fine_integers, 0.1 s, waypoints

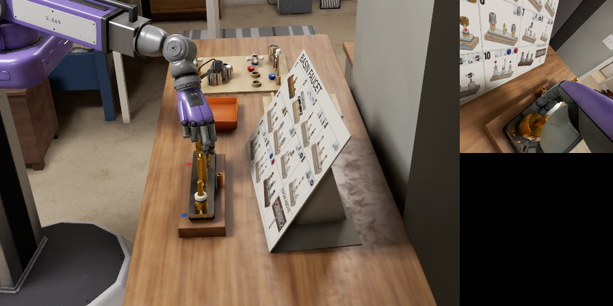R 608 -265 84, -2 0 -100, 44 -90 -1, 45, tips 15 17 122, 23 78 122, 6 78 122, -9 31 75, -19 32 68. Camera 832 -1480 824, -11 84 -53, 99 11 -4
60786,-26526,8358,-30499,-7155,267,4539,1469,1725,12173,2350,7757,12239,586,7772,12246,-862,3051,7488,-1869,3199,6847

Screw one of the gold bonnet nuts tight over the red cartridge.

60708,-26538,8394,-26496,-16739,14,4519,1478,1732,12175,2354,7782,12232,579,7752,12248,-879,3106,7664,-1798,3215,6911
